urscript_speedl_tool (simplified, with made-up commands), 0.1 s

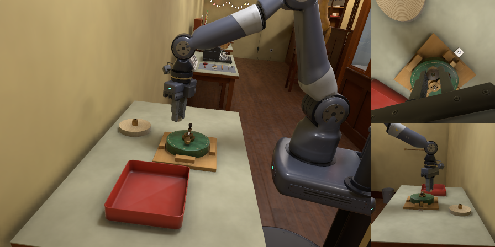R 2 336 795, -1 100 -1, 60 1 80, 25. Base. Camera 440, 3 41 91, 100 -8 0

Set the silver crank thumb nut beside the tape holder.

speedl(in_tool([0.051, 0.186, 0.026, 0.00, 0.01, 0.48]), a=5)
rq_move(255)
set_base([0.000, 0.000, 0.00])
